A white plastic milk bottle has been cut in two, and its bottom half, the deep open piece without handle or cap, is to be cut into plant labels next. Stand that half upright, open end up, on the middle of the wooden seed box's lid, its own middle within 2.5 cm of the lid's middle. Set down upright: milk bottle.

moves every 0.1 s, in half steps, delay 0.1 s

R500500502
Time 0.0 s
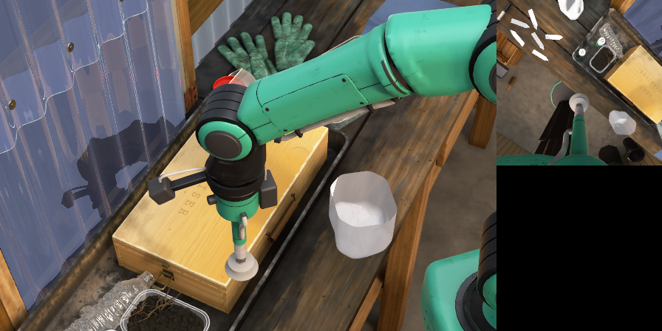C548 R490727410500600500471500596040e557620392

R508508513500504500500
R520522532500512500500
R534536554500522502500
R545548573500528502500
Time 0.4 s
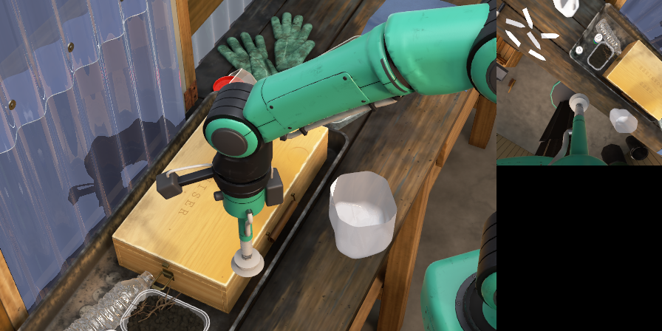C548 R493731415500600500477500597040e557620393

R552556583500532502500
R554556584502534502500
R554556582502534502500
R552556583502534500500
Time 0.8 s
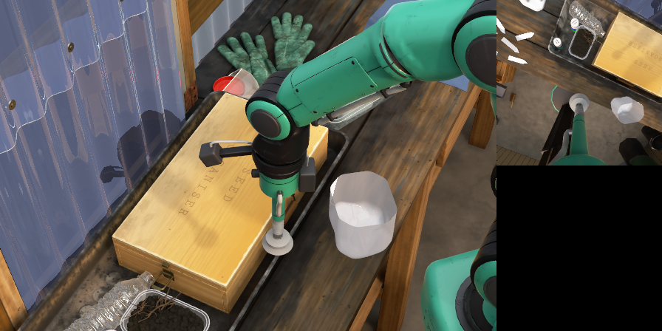C548 R504742432498600500501500600040e556621398

R552556583504534500500
R550556583504532502500
R552556583504532502500
R552556583504532500500
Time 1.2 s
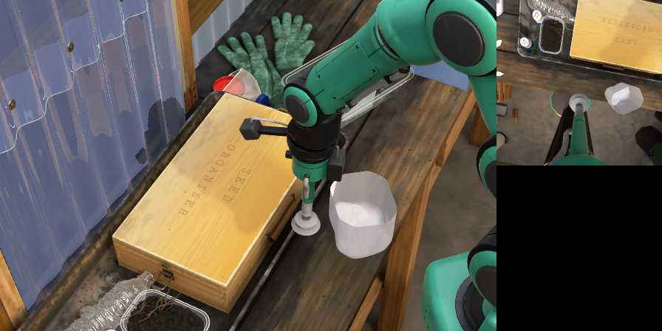C548 R516755450497600501526500597040e553625409

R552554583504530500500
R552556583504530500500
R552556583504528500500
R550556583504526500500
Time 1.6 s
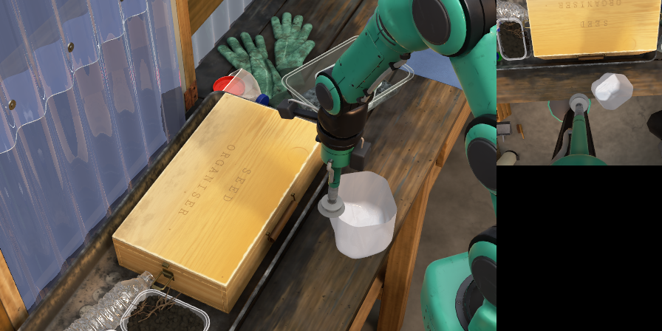C548 R527767468498600503547499588040e552632424

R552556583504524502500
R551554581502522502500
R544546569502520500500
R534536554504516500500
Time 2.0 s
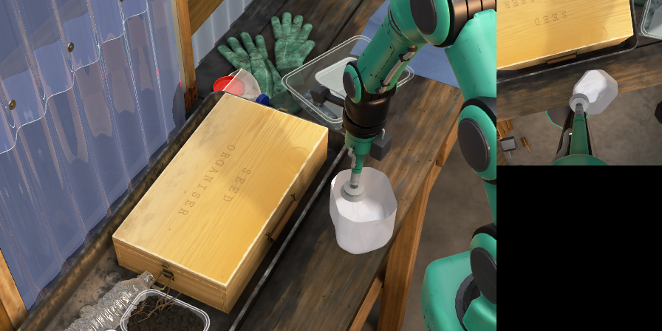C548 R539780486497600504562499579040e555643439

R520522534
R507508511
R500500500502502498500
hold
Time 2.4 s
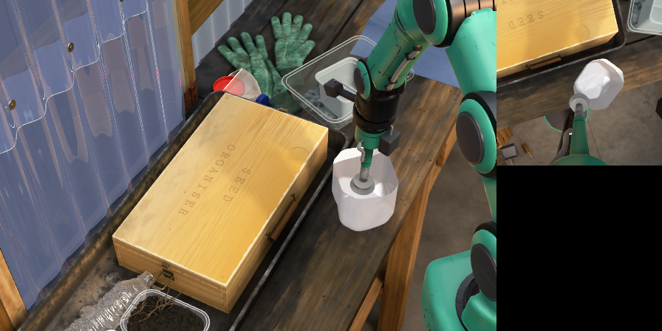C548 R543784492498600505566498575040e557649446

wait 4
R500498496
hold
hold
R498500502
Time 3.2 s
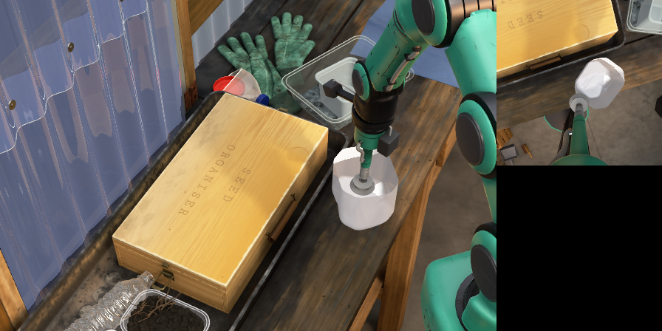C548 R543784492498600506566497575040e556648445

R502500520500502500500
R509502543500506500500
R513508563500508500500
R514518569500508500500
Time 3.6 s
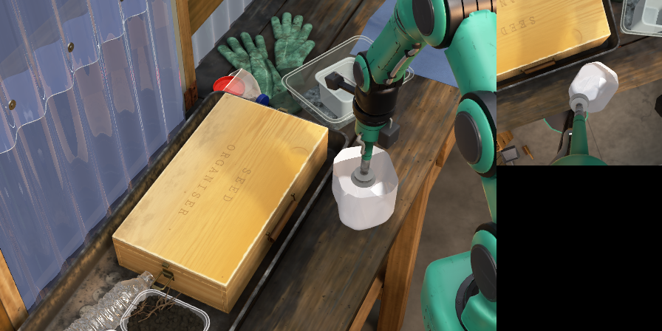C548 R544784498499600505569497573040e557650447

R512538551
R505560528502502500500
R501578510
R498586502
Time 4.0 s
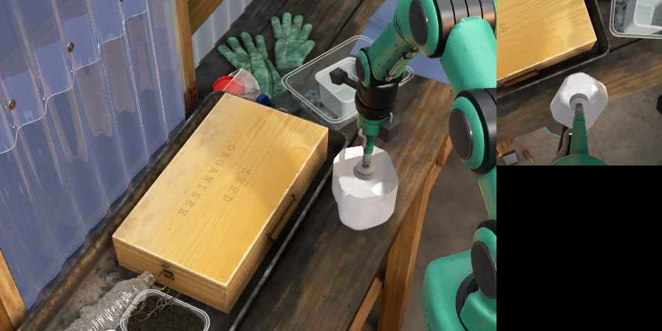C548 R546794508499600505571497571040e558661455

R500586496
R500580498
R500568498
R500554498
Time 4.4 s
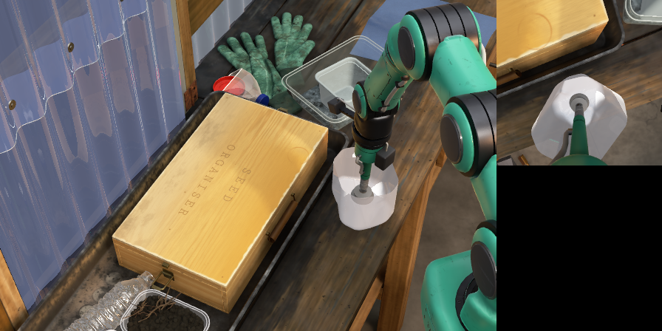C548 R546813508499600505571497571040e557676460

R498538498
R498526498
hold
R500504496
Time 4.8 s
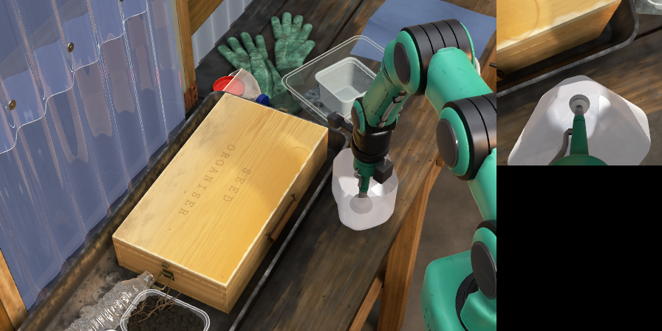C548 R546820508499600506571497571040e557684462

R500502496500500500460
hold
R500500496
hold
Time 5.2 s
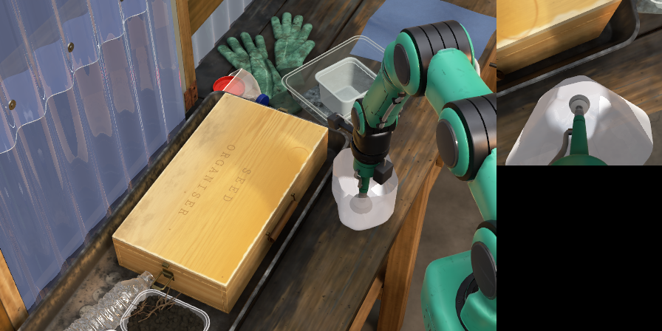C548 R546821508499600506571497571000e557684462

hold
hold
hold
hold
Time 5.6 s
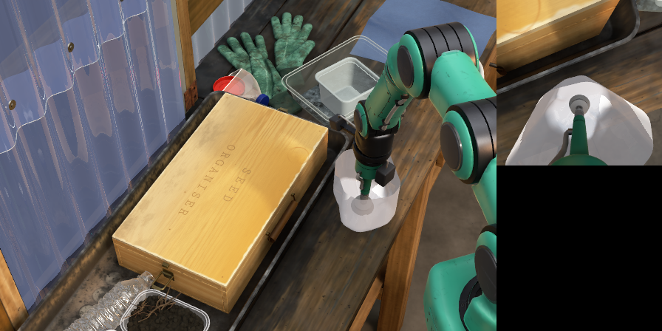C548 R547820507498600506571497571000e557684462

hold
hold
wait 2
R498502502
R496502504
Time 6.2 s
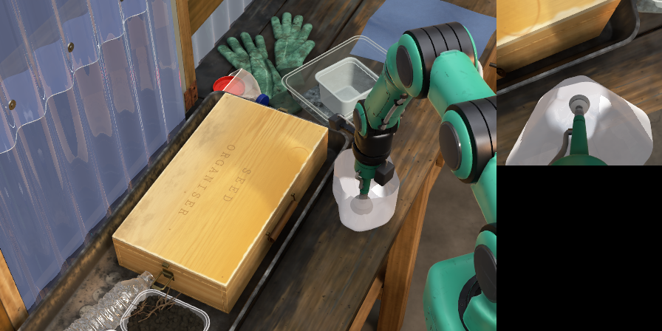C548 R546820507498600506571497571000e557685462

R496502504
hold
R498502502
hold
R498498502
R498478500
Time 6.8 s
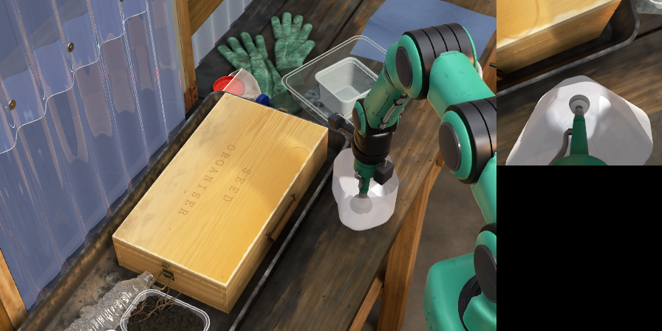C548 R546821508498600506571497571000e557685462

R498450500
R498420500
R496400500
R482396500498498498500
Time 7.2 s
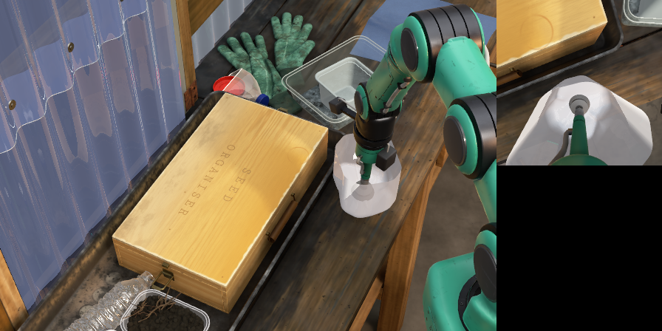C548 R546807508498600507571497571000e557676460

R462404500498492498500
R434426501498486498500
R408452504498480498500
R392480504498478498500
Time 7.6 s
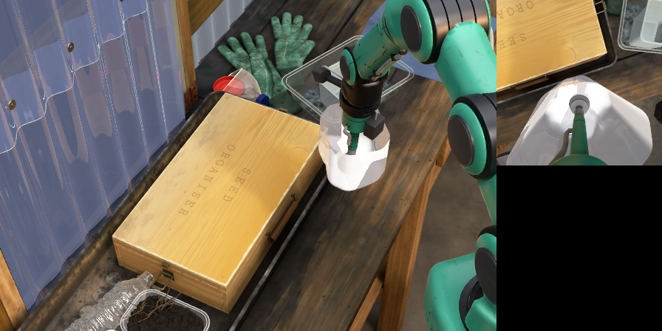C548 R536789508497600507565497576000e554661454

R386496503498478498500
R384502503498478498500
R386506503498480500500
R384510503500480500500
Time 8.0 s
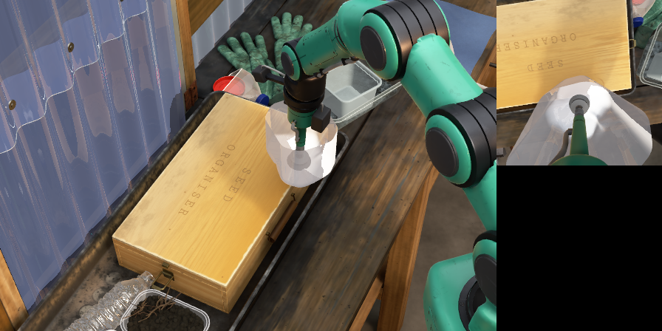C548 R512787509497600505552497586000e542666452

R388514505500482500500
R394520504500484498500
R408524502500486500500
R430526504500490500500
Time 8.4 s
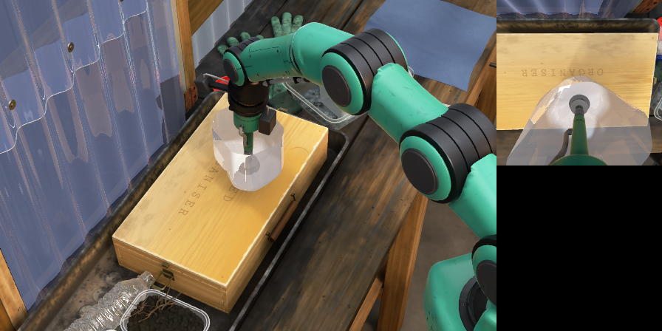C548 R489791509497600504540497592000e531679451

R452522503500492500500
R474514503
hold
hold
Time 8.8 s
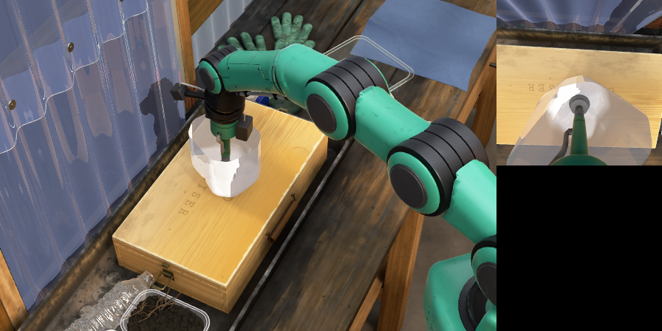C548 R481794509496600505535497593000e526690450

hold
R498502500500500496500
R498504500
R496506502
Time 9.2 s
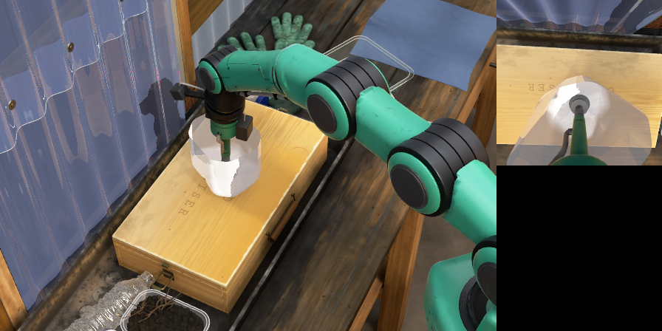C548 R481794509496600505535497594000e526690450

R496510502
R496510502
R496510502
R498510502
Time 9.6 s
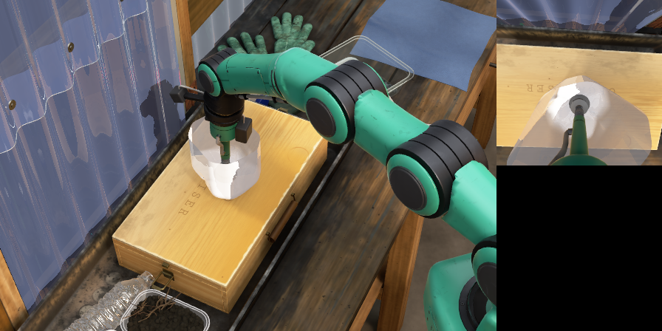C548 R481796509496600505535497593000e526691450

R498510502
R498510502
R496510502
R496502502
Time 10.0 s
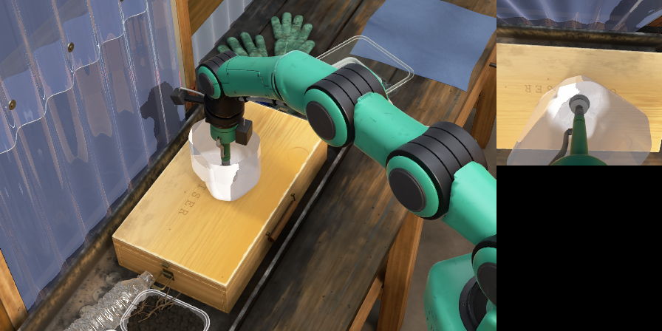C548 R481797509497600505535497593000e526693450

hold
hold
hold
hold
hold
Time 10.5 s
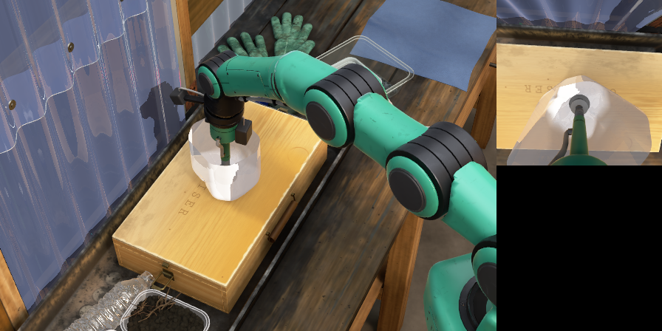C548 R481797509497600505535497593000e526693450

hold
hold
hold
R498502500500500500530
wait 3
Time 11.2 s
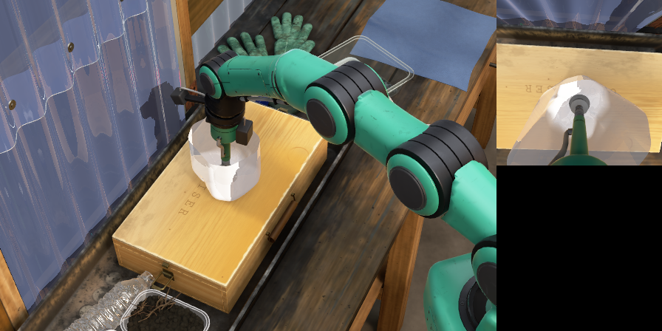C548 R481797509496600505535497593040e526692450

R502498498
R504482498
R504464496502500500500
R504436496502500502500
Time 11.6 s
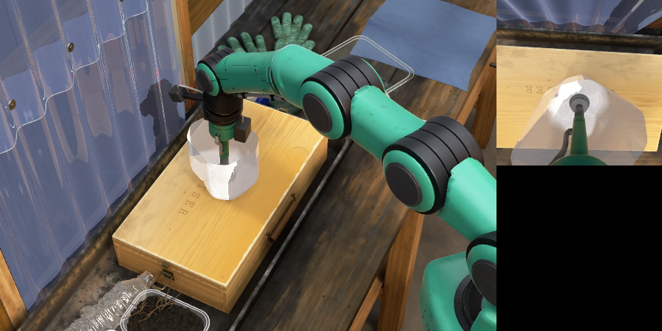C548 R480795510496600505535497593040e526690450

R503412494502500502500
R505396493504502502500
R505394491504500502500
R505392493502500502500
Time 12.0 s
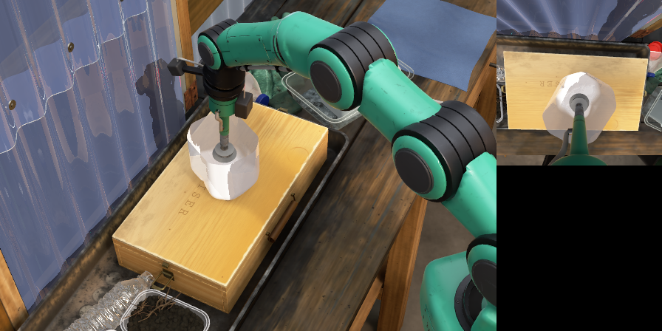C548 R481776509495600508536495593040e528674448

R509396489502500502500
R521408473502500502500
R537422452502500502500
R549438436502500502500
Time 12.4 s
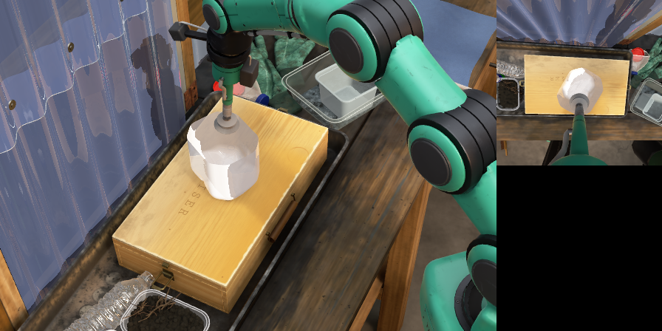C548 R484755505493599510536493593040e533656441

R554452429502500502500
R546468440
R533478456500500500500
R516488478
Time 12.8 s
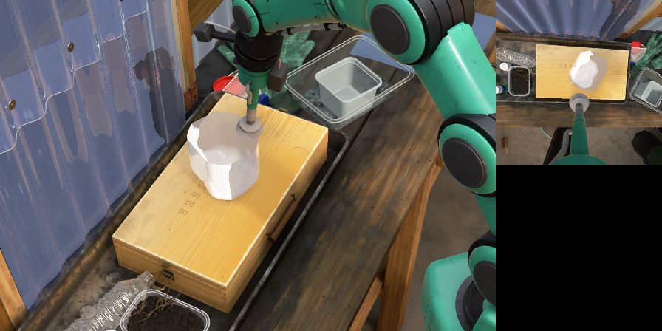C548 R494746492491599512536492593040e542639429

hold
R500500500
hold
hold
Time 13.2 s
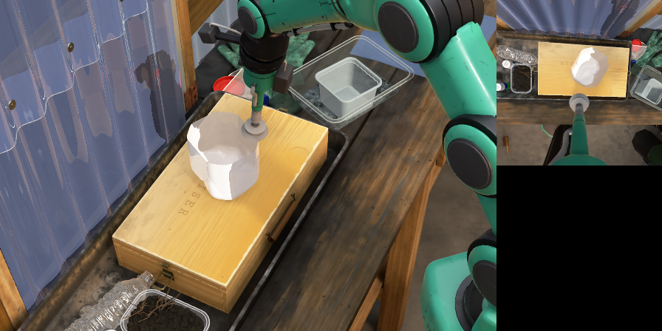C548 R495745490491599512536492593040e544636427

hold
R502498496
R502496496
hold
hold
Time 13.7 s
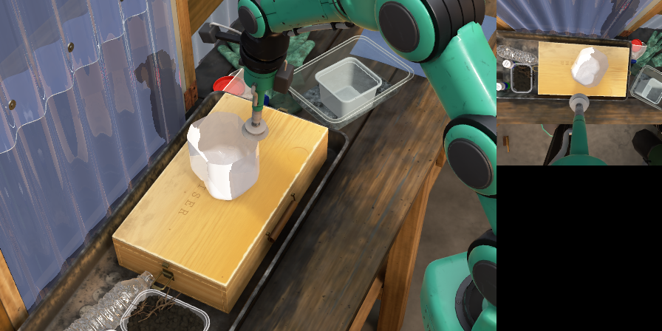C548 R495744490491599512536492593040e544636427

hold
hold
hold
hold
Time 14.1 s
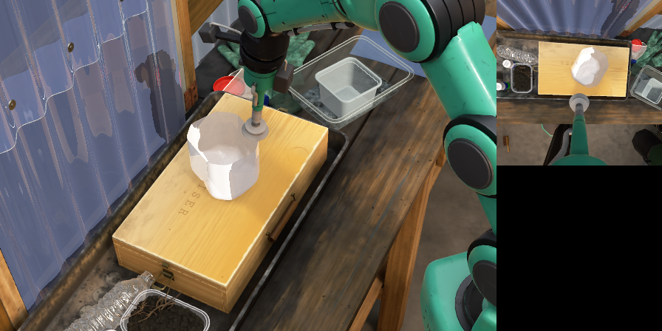C548 R495744490492599512536492593040e544636427

hold
hold
hold
hold
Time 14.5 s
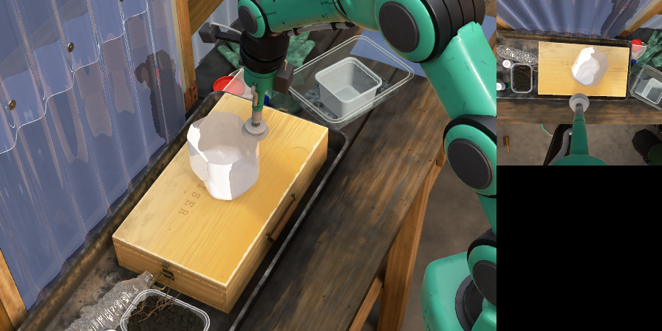C548 R495744490492599512536492593040e544636427

done
